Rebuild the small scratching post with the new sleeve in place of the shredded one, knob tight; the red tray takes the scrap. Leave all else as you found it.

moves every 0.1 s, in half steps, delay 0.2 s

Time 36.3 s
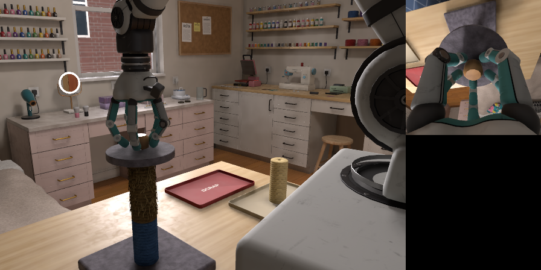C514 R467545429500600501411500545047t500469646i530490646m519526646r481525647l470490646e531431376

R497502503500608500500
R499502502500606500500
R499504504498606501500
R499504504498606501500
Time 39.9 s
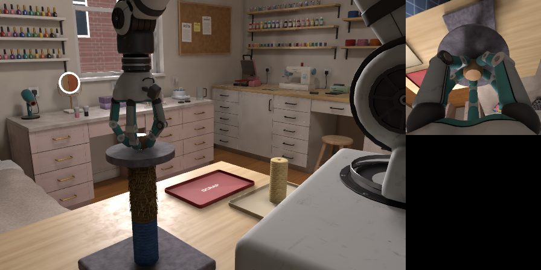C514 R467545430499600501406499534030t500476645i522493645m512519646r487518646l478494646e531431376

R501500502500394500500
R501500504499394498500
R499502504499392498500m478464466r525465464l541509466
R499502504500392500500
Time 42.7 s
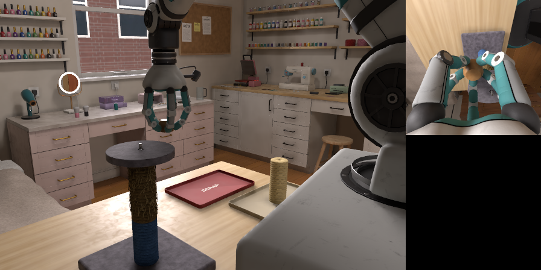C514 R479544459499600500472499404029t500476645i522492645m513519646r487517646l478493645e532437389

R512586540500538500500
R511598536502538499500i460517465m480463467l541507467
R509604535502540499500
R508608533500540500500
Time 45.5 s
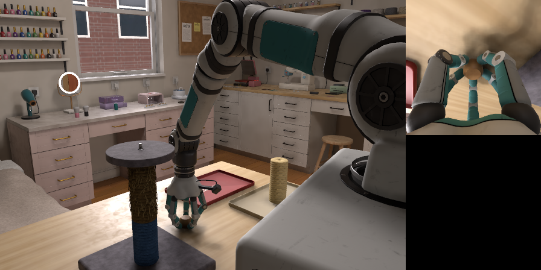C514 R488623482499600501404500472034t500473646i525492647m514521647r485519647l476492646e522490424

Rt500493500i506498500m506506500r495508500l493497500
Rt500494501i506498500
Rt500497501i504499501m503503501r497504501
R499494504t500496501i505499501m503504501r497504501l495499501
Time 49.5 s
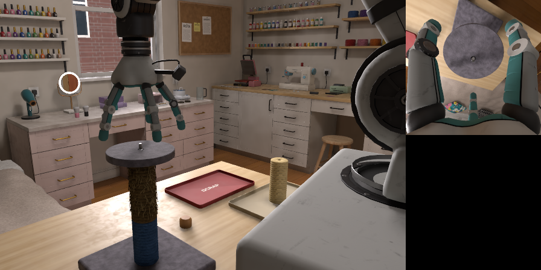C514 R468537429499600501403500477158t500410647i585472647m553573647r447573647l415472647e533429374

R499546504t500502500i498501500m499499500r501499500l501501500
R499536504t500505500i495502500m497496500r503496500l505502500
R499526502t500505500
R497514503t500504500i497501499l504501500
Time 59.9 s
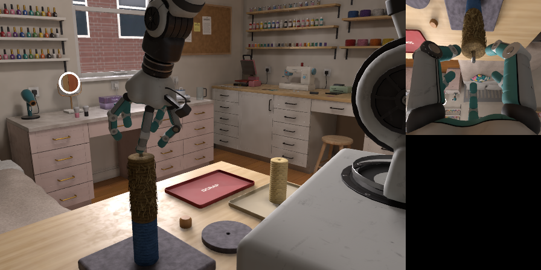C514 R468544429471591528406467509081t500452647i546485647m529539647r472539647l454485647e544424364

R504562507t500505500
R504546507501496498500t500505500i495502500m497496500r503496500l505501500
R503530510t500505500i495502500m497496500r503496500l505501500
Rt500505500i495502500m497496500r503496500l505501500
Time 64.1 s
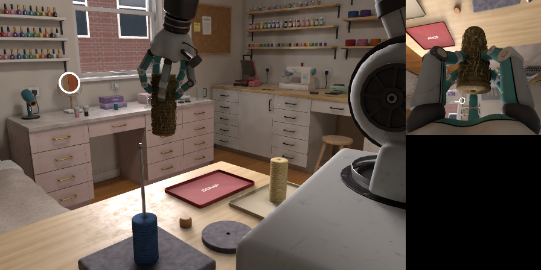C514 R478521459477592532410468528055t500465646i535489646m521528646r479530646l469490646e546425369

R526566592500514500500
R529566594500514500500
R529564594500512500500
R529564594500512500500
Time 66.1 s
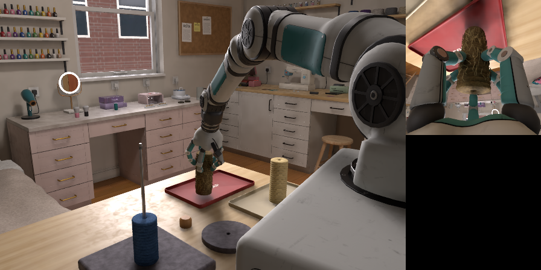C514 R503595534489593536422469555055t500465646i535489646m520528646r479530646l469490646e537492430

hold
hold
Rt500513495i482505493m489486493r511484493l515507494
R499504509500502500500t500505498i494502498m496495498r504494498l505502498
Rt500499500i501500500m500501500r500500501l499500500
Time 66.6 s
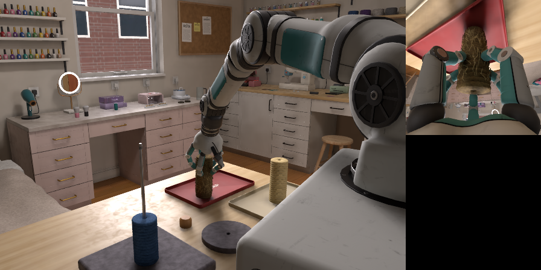C514 R503598533489593536422469555055t500465646i535489646m520528646r479530646l469490646e536494431

Rr500501500
Rm500501500
Rt500499500i501500500r500500499l500500499
Rt500497500i502499500m501502500r498501500l498499500
Rt500493500i506498500m504505500r496505500l491497500
Rt500492500i507497500m505507500r494507500l489497500
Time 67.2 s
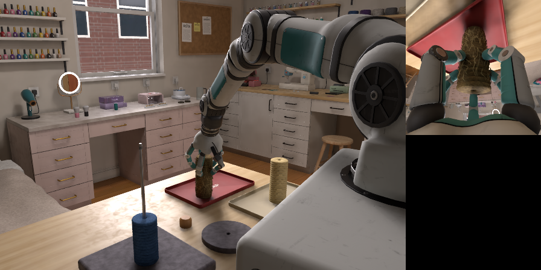C514 R503597533489592536423469556060t500463647i537489647m522530646r478532646l467489646e536494430

Ri505498500r496505500l492498500
Ri502499500m502503500
Rr501500500
Rr501499500
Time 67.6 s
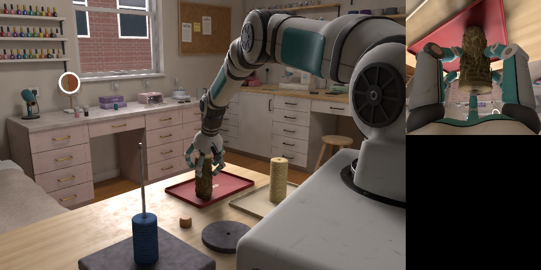C514 R503597533489592536423469556075t500455647i543486647m526536646r473538646l457486646e536494430

hold
R499500509
R499488509
R499466509
R499444509
R499422509
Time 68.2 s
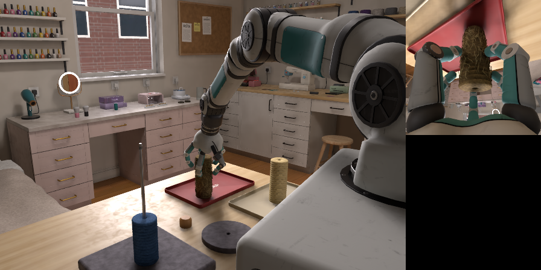C514 R503596533489592536423469556076t500454647i544486647m527537647r473537646l456486646e536492430

R500410506
R510416505496502499500
R526438503493504498500
R549468497491506497500
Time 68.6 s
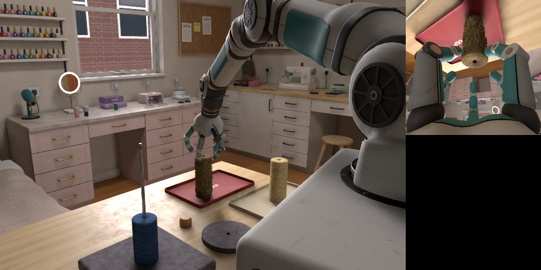C514 R504582533489592537423469555076t500454647i544486647m527537647r473537646l456486646e537481427

R573492492486508496500
R591508489482512495500
R600516486480514496500
R606518484480516496500
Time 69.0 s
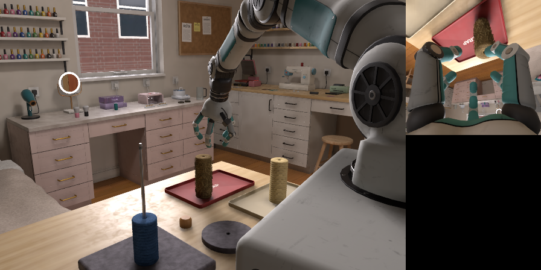C514 R514570530492595531425474560076t500454647i544486647m527537647r473537646l456486646e542474426

R608518484480516498500
R606518484480516498500
R606518484479516498500
R600518486480516498500
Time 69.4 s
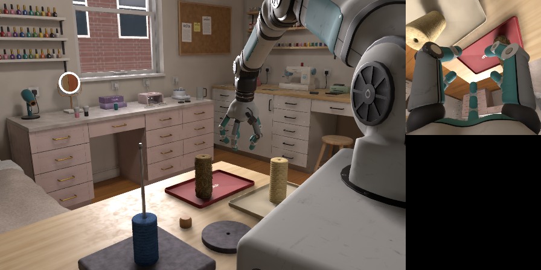C514 R537573525497598518432485571076t500454647i544486647m527537647r473537646l456486646e551473427

R591516491482514497500
R570512495487512498500
R544510501491508499500
R522508504494504500500
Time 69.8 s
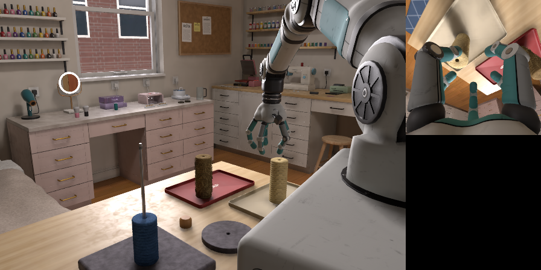C514 R559576520500600505440496580076t500454647i544486647m527537647r473537646l456486646e560476429

R509504508
hold
hold
hold
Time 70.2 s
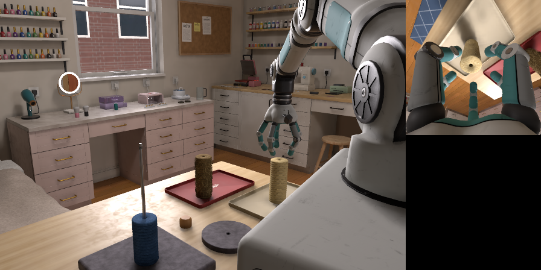C514 R565577518500600500443500582076t500454647i544486647m527537647r473537646l456486646e563478430

R501510516
R505518524
R508532533500502500500
R510544539
R507560529
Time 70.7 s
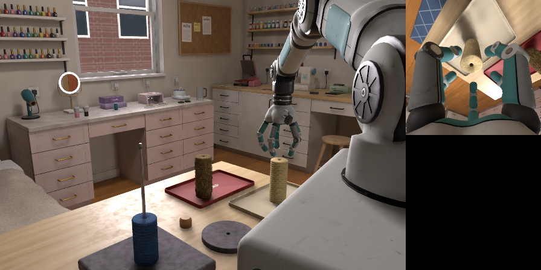C514 R565577519500600500443500582076t500454647i544486647m527537647r473537646l456486646e564481431

R502570520t500502500i498501500m499499500r501499500l501500500
R500566515t500505500i495502500m497496500r503496500l505501500
R500554515t500505500
R500540515t500505500i495501500m497496500r502496500l504501500
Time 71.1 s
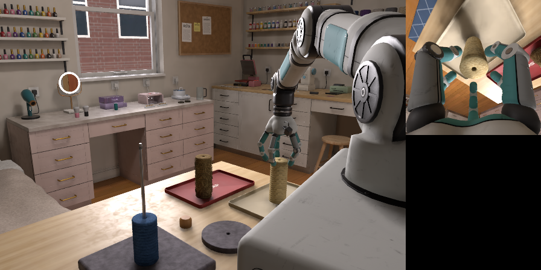C514 R567587523500600500444500583076t500454647i544486647m527537647r473537646l456486646e564493434

R500530513t500505500i495501500m497496500r502496500l504501500
R500518513t500505500i495501500m497496500r502496500l504501500
Rt500505500i495502500m497496500r503497500l504501500
Rt500505500i495502500m497496500r503497500l504501500
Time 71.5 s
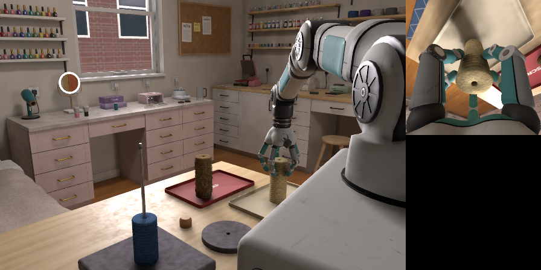C514 R567597523500600500444500583063t500461647i537488647m523532646r476532646l462488646e564498435

Rt500503500i500500499m497496500r503497500l504501500
Rt500500499i501500500m501500500r502497501l504502501
Rr500501500l504502500
Rt500505499i495502499m497495499r502497499l503501499
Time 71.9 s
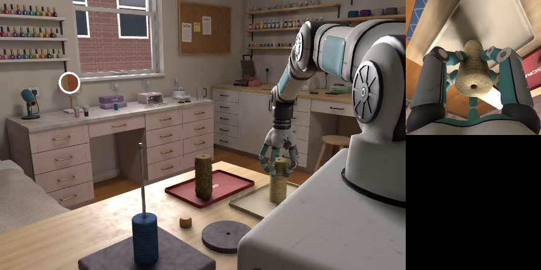C514 R567598523500600500444500583055t500465647i534489647m521529647r479529646l466489646e564498435

Rt500512497i486504495m490487495r507490495l511504495
Rt500517494i478507490m485481490r512482491l518506491
R500498515t500518493i477507490m484479489r514481490l521507490
R500486515t500517493
R500468513
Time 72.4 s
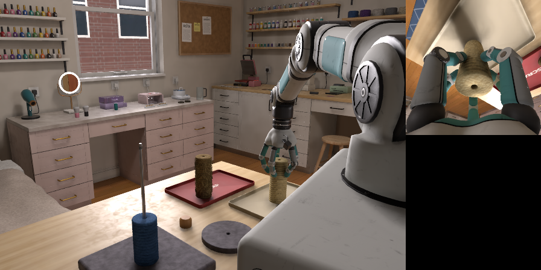C514 R567598523500600500444500583052t500467647i533490646m520528647r480527646l469490646e564498435

R499458511r515482490
R500462513m485480489
R500478513
R500492513
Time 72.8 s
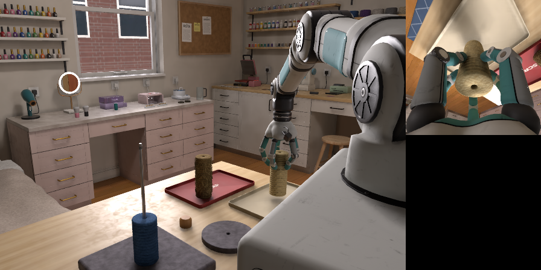C514 R567590523500600501444499583052t500467647i533490646m520528647r480527646l469490646e564494434

hold
hold
R496494507
R487484498500498500500
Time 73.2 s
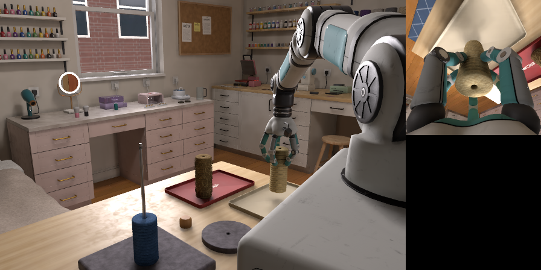C514 R567588523500600500444500583052t500467647i533490646m520528647r480527646l469490646e564492434

R474466485500496500500r516483490
R462450472498494501500
R453432462498492501500
R447424456498492499500
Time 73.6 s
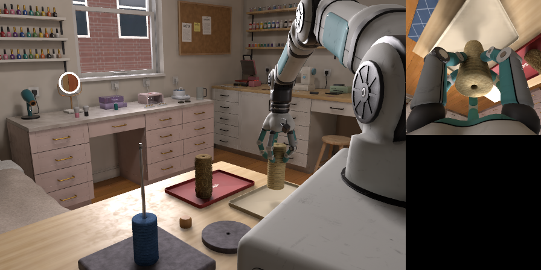C514 R563582519500600501442499582052t500467647i533490646m520528647r480527646l469490646e563484432

R444420454498490499500
R442420455498490501500
R442420455498490501500
R442420453498490501500
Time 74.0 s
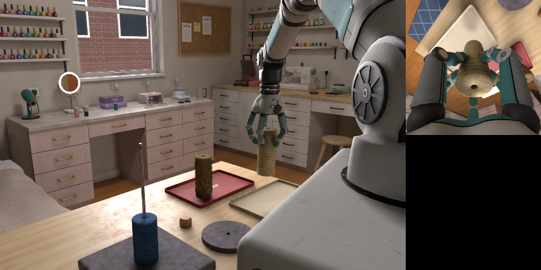C514 R552565508500600500437500578052t500467647i533490646m520528647r480527646l469490646e558465423

R442420453498488501500
R444418452498488501500
R444420452498488501500
R442422453498488501500
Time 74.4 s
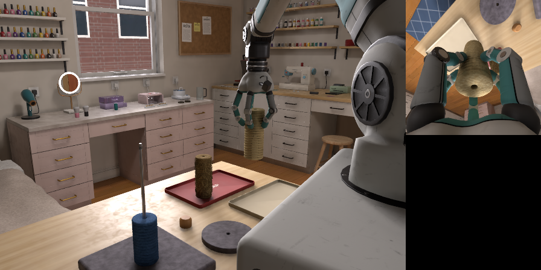C514 R539548497500600501431499572052t500467647i533490646m520528647r480527646l469490646e553449412

R439426450498486499500i479508490m484481489r516484490
R436428448498486499500
R431436444498484501500
R428442441498482501500
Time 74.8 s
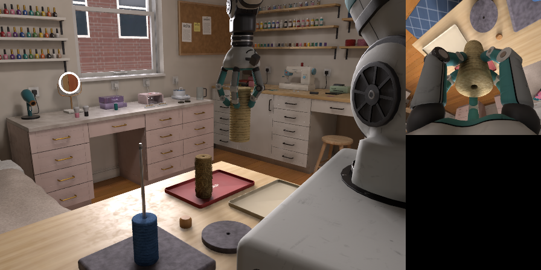C514 R529533486500600500425500566052t500467647i533490646m520528647r480528646l469490646e550439399

R424450437498482501500
R424456435498480501500
R421466434498478501500
R419474433498478501500
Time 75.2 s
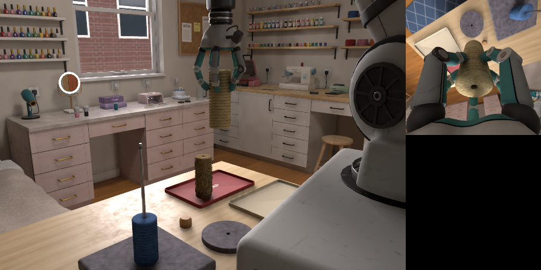C514 R511519470500600500416500555052t500467646i533490646m520528647r480528646l469490646e547431387

R418482429500478500500
R417488427500476500500
R417494427498476501500
R416500430498476501500
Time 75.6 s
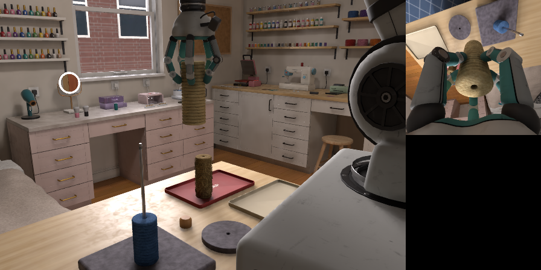C514 R494513454501600501408500540052t500467646i533490646m520528647r480528646l469490646e544427377

R416502431498476501500
R421502432498476501500
R435504445498480501500
R452510460498486501500
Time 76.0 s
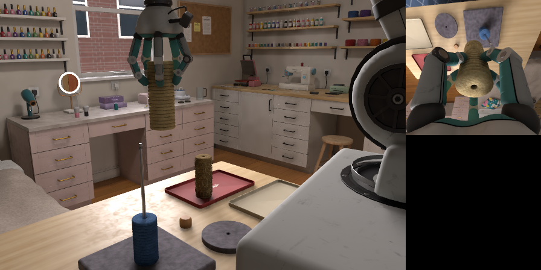C514 R477513438501600500403501523052t500467646i533490646m520528647r480528646l469490646e541426371

R471522480499492502500
R486530494
R494528502500498500500
R497524503m483481489r517484490l521506490
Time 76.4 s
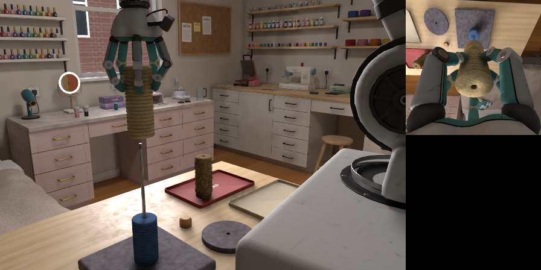C514 R468515430500600500401500514052t500467646i533490646m520528647r480528646l469490646e539426369

R497520505
R497516505
R499510504
R499506504
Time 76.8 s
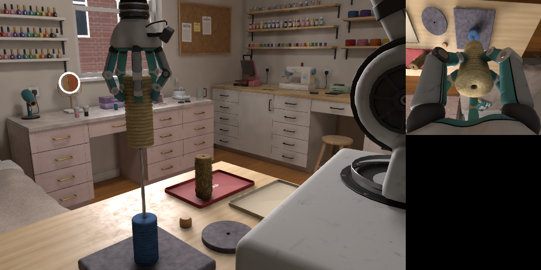C514 R468520430500600500401500513052t500467646i533490646m520529647r481528646l469490646e538426369

hold
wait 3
R495502506
hold
hold
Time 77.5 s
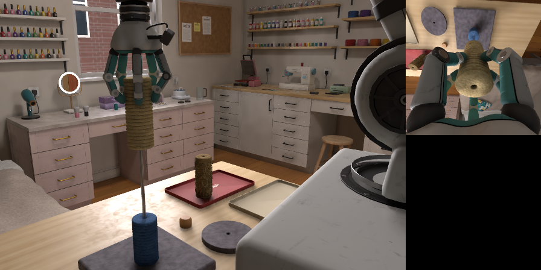C514 R468521430500600500401500513052t500467646i533490646m520529647r481528646l469490646e538427369

hold
R499512504
R499524504
R497546505
R497566505
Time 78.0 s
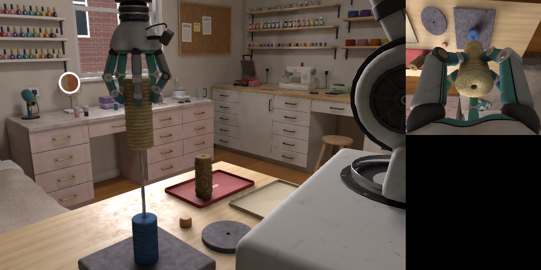C514 R468522430500600500401500513052t500467646i533490646m520529647r481528646l469490646e537427370

R497580503r517485491l520507490
R499586502
R499586504
R499586504
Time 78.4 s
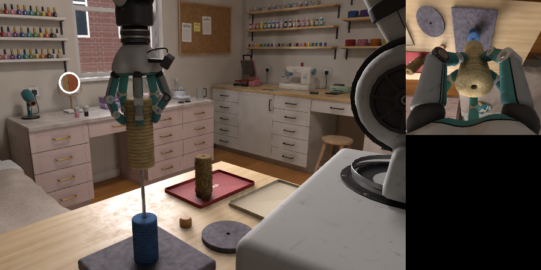C514 R468534430500600500401500513052t500467646i533490646m520529647r481528646l469490646e534429373

R499584502
R499580502
R499562504500502500500
R499544504
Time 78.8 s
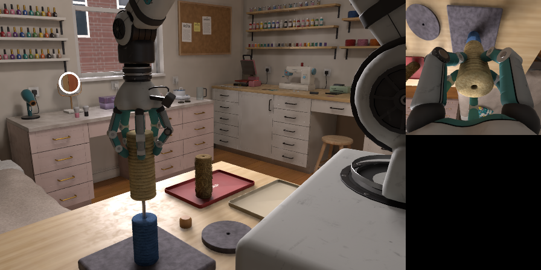C514 R468552430500600500401500513052t500468646i533490646m520529647r481528646l469491646e528433378

R499530504
R499524502
R497514503
R497506505t500516493m482481488
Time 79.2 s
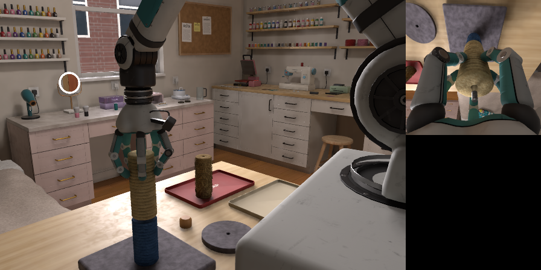C514 R468562430500600500401500514052t500468646i533490646m520529647r481528646l469491646e525436382

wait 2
Rt500512495i484506493m486486492r513488493l516505493
Rt500504499i494502498m495495498r505496498l506502498
Rt500499500i500499500m500500501r500500501l499500500
Rm501500500r500501500
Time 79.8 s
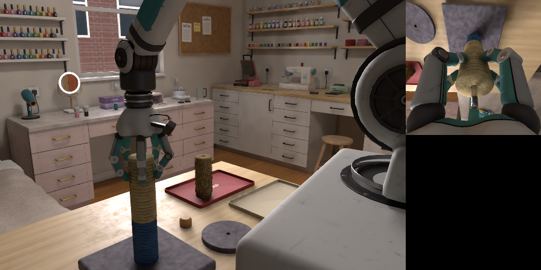C514 R468564430500600500401500514054t500467647i534490646m521530647r480529647l468490646e524437382

Rt500499500i501500500
Rm500501500r500501500l499500500
Rt500497500i502500500m501502500r499502500l498499500
Rt500492500i506498500m503506500r496506500l493497500
Rt500490500i508497500m504506499r494507500l492497500
R499502504t500494500i506497500m503504499r496504500
Rt500500499i500499500m500499500r499499500l499499500
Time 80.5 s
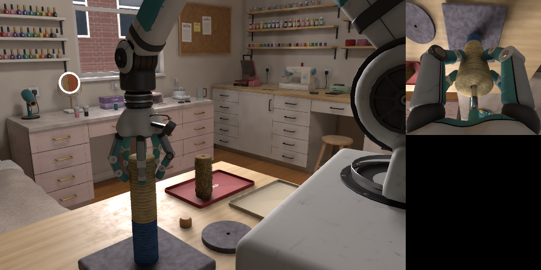C514 R468564430500600500401500514065t500460647i538488647m524534647r477533647l463488646e524437382

R499496504t500499500i501499500m501501500r499501500l497499500
R499486502t500495500i504499500m503504500r497504500l494498500
R497464503t500491500i508497500m505507500r495507500l491497500
R497442505t500489500i510497500m506509500r493509500l490497500
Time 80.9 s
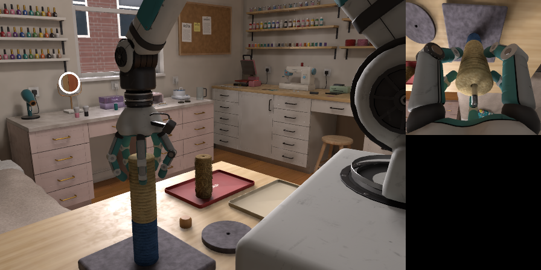C514 R468563430500600500401500514072t500456646i542486647m526536647r474536647l459487646e524436382

R499422504t500489500i511496500m507509500r493509500l489496500
R499410504t500489500i511496500m507509500r493509500l489496500
R507414508501502504500t500489500i512496500m507509500r493509500l489496500
R518430518506506506500t500489500i512497500m507510500r493510500l489496500
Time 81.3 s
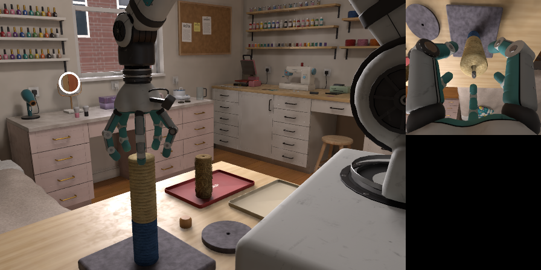C514 R468548429500600500401500514097t500443647i553483647m533545647r467545647l447483646e529432378

R538454528512510513500t500489500i511497500m507510500r493510500l489496500
R552472539520514517500t500489500i511497500m507510500r493510500l489497500
R562488544523516520500t500489500i511496500m507509500r493509500l489497500
R566500547525518522500t500488500i511496500m507509500r493509500l489497500
